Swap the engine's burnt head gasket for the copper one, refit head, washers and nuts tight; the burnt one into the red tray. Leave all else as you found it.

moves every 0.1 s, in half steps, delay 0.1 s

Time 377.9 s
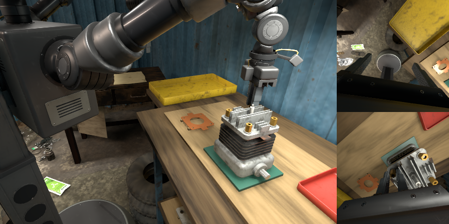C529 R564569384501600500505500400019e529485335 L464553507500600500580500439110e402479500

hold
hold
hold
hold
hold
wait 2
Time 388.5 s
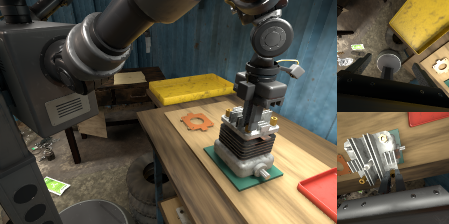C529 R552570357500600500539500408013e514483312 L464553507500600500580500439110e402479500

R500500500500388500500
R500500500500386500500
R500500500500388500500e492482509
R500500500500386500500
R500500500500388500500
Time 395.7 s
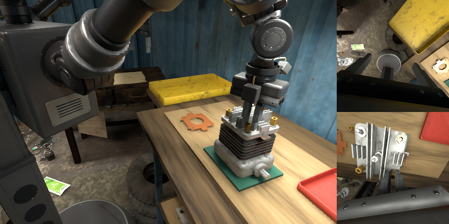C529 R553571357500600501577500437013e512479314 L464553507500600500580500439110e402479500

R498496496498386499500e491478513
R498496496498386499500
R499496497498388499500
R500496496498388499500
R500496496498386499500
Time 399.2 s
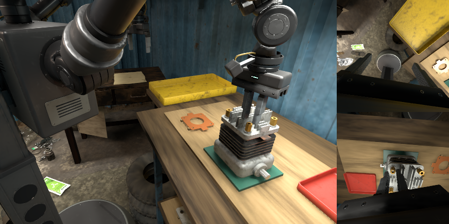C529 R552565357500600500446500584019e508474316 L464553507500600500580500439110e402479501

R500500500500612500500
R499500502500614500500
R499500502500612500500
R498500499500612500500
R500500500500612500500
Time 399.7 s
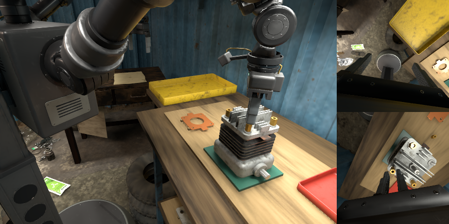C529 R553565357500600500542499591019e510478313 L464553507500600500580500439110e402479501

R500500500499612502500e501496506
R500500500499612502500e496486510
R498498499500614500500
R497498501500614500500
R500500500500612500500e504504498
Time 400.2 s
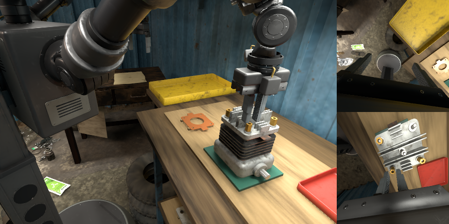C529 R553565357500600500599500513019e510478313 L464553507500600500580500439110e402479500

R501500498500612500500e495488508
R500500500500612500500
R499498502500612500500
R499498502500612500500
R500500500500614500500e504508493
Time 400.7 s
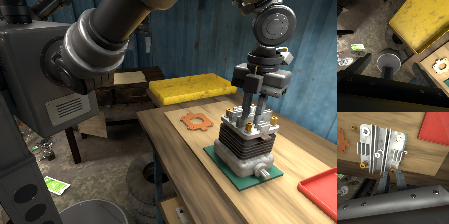C529 R552565357500600500564500423019e511479313 L464553507500600500580500439110e402479500

R500504500500606500500e495490504
R498520499500568500500
R497530501e507508500
R499524502e507508497
R500512500502500501500
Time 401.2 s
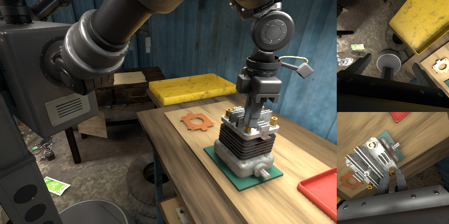C529 R552568357500600499499499400019e512480313 L464553507500600500580500439110e402479500

hold
R499500502500500500481
hold
hold
hold
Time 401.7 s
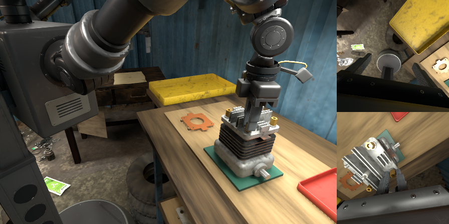C529 R552570357500600500498500400015e512481313 L464553507500600500580500439110e402479501

hold
hold
R500498500500456500500
R500498500500410500500
R500498500500388500500
R500498500500388500500
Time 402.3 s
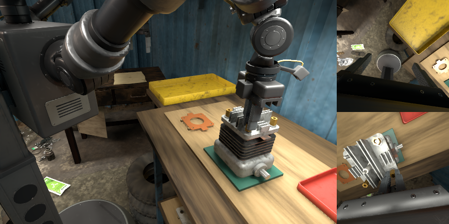C529 R552570357500600500528500404013e512480314 L464553507500600500580500439110e402479500

R500498500500388500500
R500498500500386500500e492482512
R500498500500388500500
R500498500500388500500
R500498500500386500500
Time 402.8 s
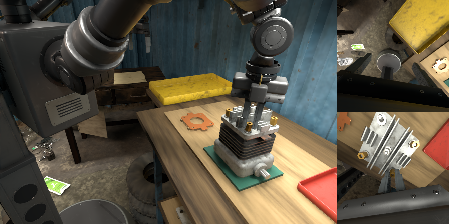C529 R552570357500600500596500472013e511476316 L464553507500600500580500439110e402479500

R500498500500388500500
R500498500500388500500e493482515
R500498500500388500500
R500498500500386500500
R500498500500388500500
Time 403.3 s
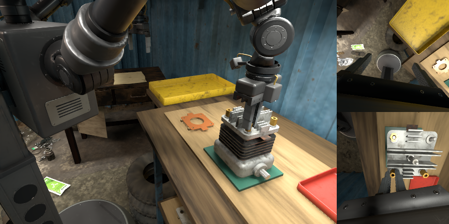C529 R553570357500600500574500567013e509472319 L464553507500600500580500439110e402479500

R500498500500386500500
R500498500500388500500
R500500500500388500500e498494503
R500498500500388500500e499502497
R500498500500388500500
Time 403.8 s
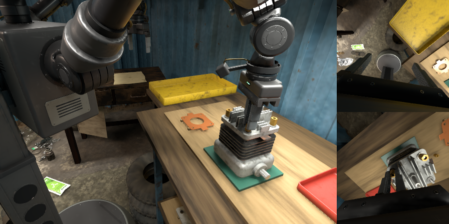C529 R553570357500600500483500599013e508470321 L464553507500600500580500439110e402479500

R500498500500388500500
R500498500500386500500e500498500
R500498500500386500500e503506492
R500498500500386500500
R500498500500386500500
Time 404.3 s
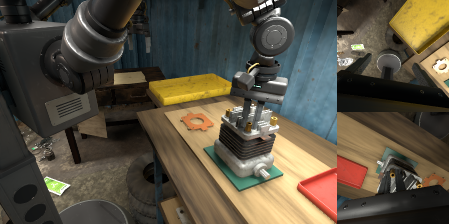C529 R553570357500600500408500539013e508470321 L464553507500600500580500439110e402479501

R500498500500388500500e500502496
R500500500500396500510
R500500500500432500506
R500500500500474500500
hold
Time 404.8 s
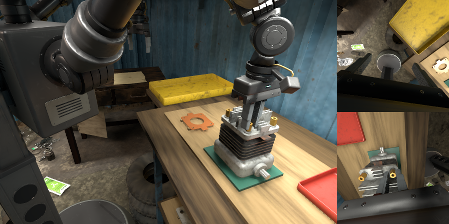C529 R553570357500600500412500453023e508470321 L464553507500600500580500439110e402479501

R500496500500500500500
R498482499e492496495
R498468499500508500500e490502486
R497474501500544500500e498514477
R500490500500586500500
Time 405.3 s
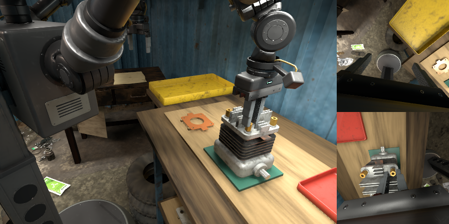C529 R553566357500600500412500453019e507469320 L464553507500600500579500439110e402479501

R502500501500608500500
R502500501500612500500
R500498500500612500500
R498500499500612500500
R498500499500612500500
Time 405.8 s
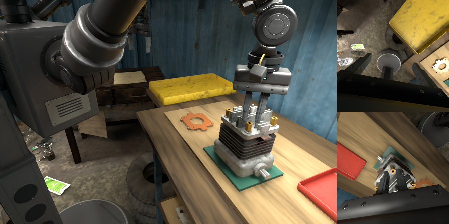C529 R553565357500600500408500539019e509474316 L464553507500600500580500439110e402479501

R500500500500612500500
R500500500500612500500e503508495
R499500502500612500500
R497500501500612500500e501504498
R497500501500612500500
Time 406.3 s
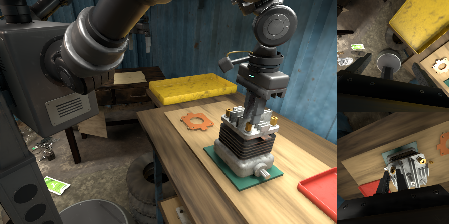C529 R553565357500600500483500599019e510477314 L464553507500600500580500439110e402479501

R500498500500612500500
R502500501500612500500
R500500500500612500500e504504498
R500500500500612500500
R498498499500612500500e500500500
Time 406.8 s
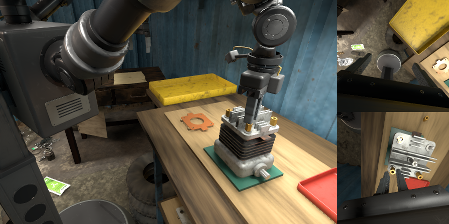C529 R553565357500600500574500567019e511479313 L464553507500600500580500439110e402479500

R498500499500612500500e495488508
R498500499500614500500
R500500500500614500500
R500500500502612501500
R500500500502612501500e497492505
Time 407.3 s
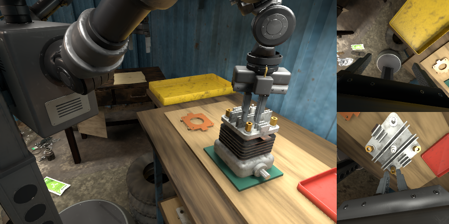C529 R552565357500600500596500473019e511479313 L464553507500600500580500439110e402479501

R499500502500612500500
R497498501500612500500e498496503
R499498502500612500500
R501502498500606500500
R501518498500570500500
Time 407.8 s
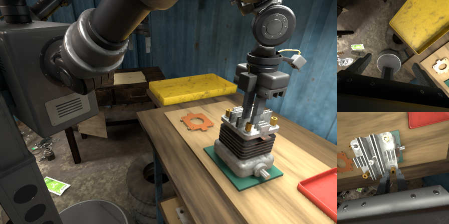C529 R552565357500600500529500404019e511479313 L464553507500600500580500439110e402479501

R500530500
R499524502
R499510502
hold
R497500501500500500481
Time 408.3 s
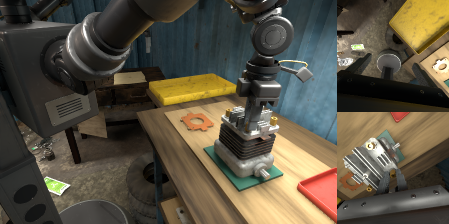C529 R553570357500600500499500400019e513483312 L464553507500600500580500439110e402479500

hold
hold
hold
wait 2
R500498500500456500500
R500498500500410500500
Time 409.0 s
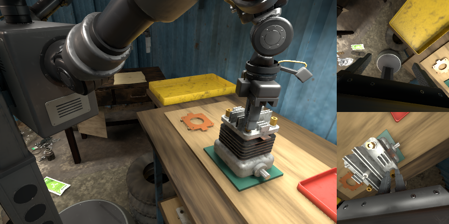C529 R553570357500600500499500400013e513483312 L464553507500600500580500439110e402479500

R500498500500388500500
R500498500500388500500
R500498500500388500500e492480512
R500498500500386500500
R500498500500386500500
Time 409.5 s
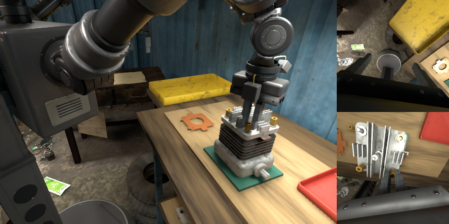C529 R553570357500600500578500437013e512480313 L464553507500600500580500439110e402479500

R500498500500388500500
R500498500500388500500
R500498500500388500500
R500498500498388499500
R500498500500388500500
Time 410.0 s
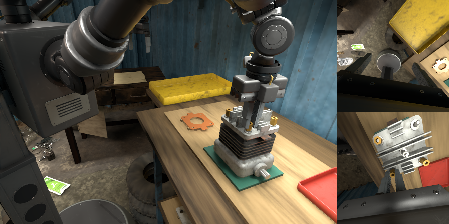C529 R552570357500600500595500532013e511476316 L464553507500600500580500439110e402479500

R500498500500386500500e491482513
R500498500500386500500
R500498500500386500500
R500498500501386498500
R500498500501388498500
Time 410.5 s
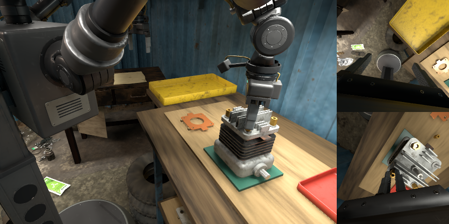C529 R552570357500600500523500597013e509473319 L464553507500600500580500439110e402479500

R500498500500388500500
R500498500500388500500e494482517
R500498500500386500500e497492505
R500498500500386500500e500504496
R500498500500388500500
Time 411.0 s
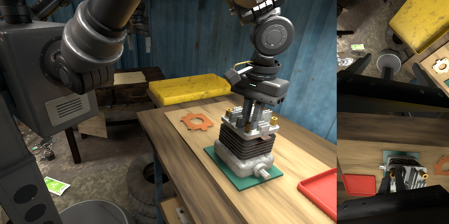C529 R552569357500600500430500572013e508470321 L464553507500600500580500439110e402479500

R500498500500388500500
R500498500500386500500e500498500
R500498500500386500500e503506492
R500498500500394500510
R500500500500432500506
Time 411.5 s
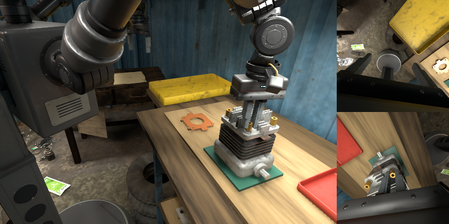C529 R553569357500600500402500480013e508470321 L464553507500600500580500439110e402479500

R500500500500474500500
hold
R500496500
R498482499
R497470501500508500500e490500489
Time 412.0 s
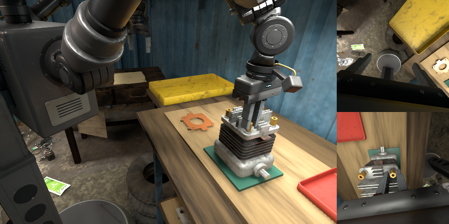C529 R553569357500600500413500451019e508469322 L464553507500600500580500439110e402479500

R497476501500544500500e500514478
R500490500500584500500e507520478
R501500498500606500500
R502502501500614500500
R499500502500614500500
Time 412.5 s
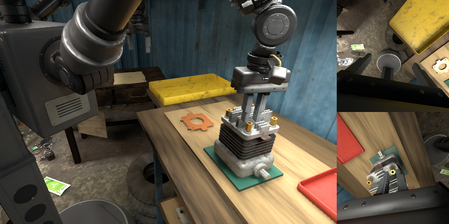C529 R552565356500600500400500499019e508472318 L464553507500600500580500439110e402479501

R499498502500614500500
R498498499500612500500
R501500498500612500500
R500500500500614500500
R500500500500612500500e503504499
